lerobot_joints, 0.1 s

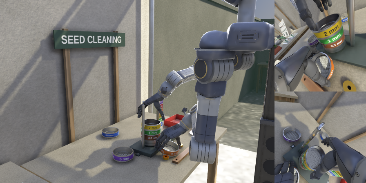R joints 26 72 -99 108 34 -75 76, 451 -9 165, 0 0 -100, 97 25 0, 96, tips 15 -19 119, 21 112 120, 4 112 122, -13 113 118, -28 111 98. L joints -31 6 -36 91 -42 -103 106, 345 5 35, 19 -1 -98, -70 -70 -13, 96, tips 15 17 121, 21 -104 125, 4 -98 125, -12 -95 122, -28 -96 107. Torso joints 611. Base. Camera -150 999 561, 55 -81 -21, -83 -56 0
{"right_j1.pos": 25.6, "right_j2.pos": 72.1, "right_j3.pos": -99.4, "right_j4.pos": 107.7, "right_j5.pos": 34.1, "right_j6.pos": -75.3, "right_j7.pos": 75.6, "right_grip.pos": 100, "right_thumb_x.pos": 14.8, "right_thumb_y.pos": -18.7, "right_thumb_z.pos": 119.4, "right_index_x.pos": 20.9, "right_index_y.pos": 111.9, "right_index_z.pos": 120.1, "right_middle_x.pos": 3.9, "right_middle_y.pos": 112.4, "right_middle_z.pos": 121.7, "right_ring_x.pos": -12.8, "right_ring_y.pos": 112.9, "right_ring_z.pos": 118.2, "right_little_x.pos": -28.1, "right_little_y.pos": 110.7, "right_little_z.pos": 97.8, "left_j1.pos": -31.3, "left_j2.pos": 6.0, "left_j3.pos": -35.6, "left_j4.pos": 91.0, "left_j5.pos": -41.9, "left_j6.pos": -102.9, "left_j7.pos": 106.5, "left_grip.pos": 100, "left_thumb_x.pos": 15.4, "left_thumb_y.pos": 17.1, "left_thumb_z.pos": 120.7, "left_index_x.pos": 20.9, "left_index_y.pos": -104.0, "left_index_z.pos": 124.8, "left_middle_x.pos": 3.7, "left_middle_y.pos": -98.2, "left_middle_z.pos": 124.9, "left_ring_x.pos": -12.1, "left_ring_y.pos": -94.8, "left_ring_z.pos": 121.6, "left_little_x.pos": -27.5, "left_little_y.pos": -95.5, "left_little_z.pos": 106.7, "t1.pos": 610.5, "forward.pos": 0.0, "left.pos": 0.0, "turn_left.pos": 0.0}

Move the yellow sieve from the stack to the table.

{"right_j1.pos": 25.7, "right_j2.pos": 72.2, "right_j3.pos": -99.3, "right_j4.pos": 107.7, "right_j5.pos": 34.3, "right_j6.pos": -75.3, "right_j7.pos": 75.5, "right_grip.pos": 100, "right_thumb_x.pos": 15.0, "right_thumb_y.pos": -19.0, "right_thumb_z.pos": 119.0, "right_index_x.pos": 20.9, "right_index_y.pos": 111.9, "right_index_z.pos": 120.0, "right_middle_x.pos": 4.0, "right_middle_y.pos": 113.2, "right_middle_z.pos": 121.3, "right_ring_x.pos": -12.8, "right_ring_y.pos": 112.6, "right_ring_z.pos": 118.1, "right_little_x.pos": -27.7, "right_little_y.pos": 110.7, "right_little_z.pos": 97.3, "left_j1.pos": -31.2, "left_j2.pos": 6.0, "left_j3.pos": -35.6, "left_j4.pos": 91.0, "left_j5.pos": -41.9, "left_j6.pos": -102.9, "left_j7.pos": 106.5, "left_grip.pos": 87, "left_thumb_x.pos": 15.9, "left_thumb_y.pos": -22.7, "left_thumb_z.pos": 124.9, "left_index_x.pos": 20.4, "left_index_y.pos": -84.1, "left_index_z.pos": 128.9, "left_middle_x.pos": 4.1, "left_middle_y.pos": -87.6, "left_middle_z.pos": 125.4, "left_ring_x.pos": -12.1, "left_ring_y.pos": -94.2, "left_ring_z.pos": 121.7, "left_little_x.pos": -27.3, "left_little_y.pos": -96.3, "left_little_z.pos": 106.6, "t1.pos": 610.5, "forward.pos": 0.0, "left.pos": 0.0, "turn_left.pos": 0.0}
